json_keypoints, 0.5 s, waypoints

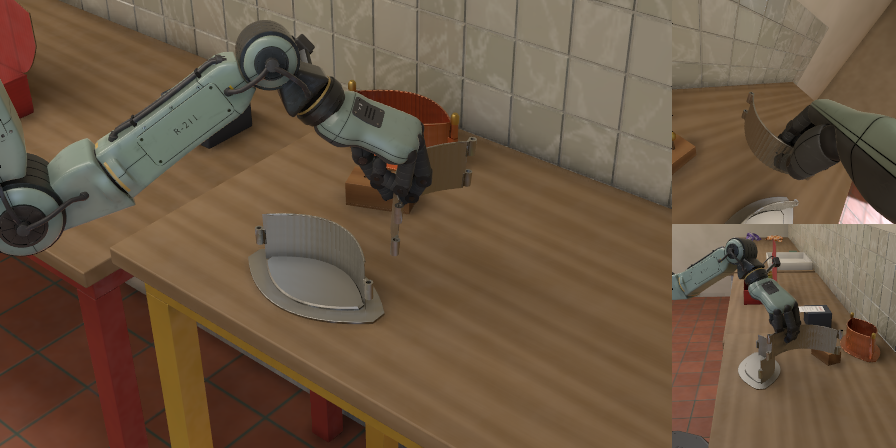R 606 -90 150, 18 10 -98, 79 -61 8, 0, tips 20 47 148, 30 64 150, 8 64 150, -13 51 67. Camera 45 -1173 928, 33 76 -56, 91 -42 -3
{"arm": {"points": [584.3, -102.2, 267.7, 597.7, -84.0, 149.4, 613.5, -96.1, 151.0], "thumb": [19.6, 46.9, 147.9], "index": [30.2, 64.2, 149.7], "middle": [8.1, 63.8, 149.6], "ring": [-13.5, 51.3, 67.1]}}

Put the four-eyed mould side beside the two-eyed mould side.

{"arm": {"points": [555.8, -121.8, 288.9, 560.2, -99.3, 170.7, 580.0, -100.9, 172.8], "thumb": [20.9, 65.2, 141.0], "index": [28.7, 54.7, 146.1], "middle": [7.4, 54.6, 145.1], "ring": [-13.5, 51.3, 67.0]}}
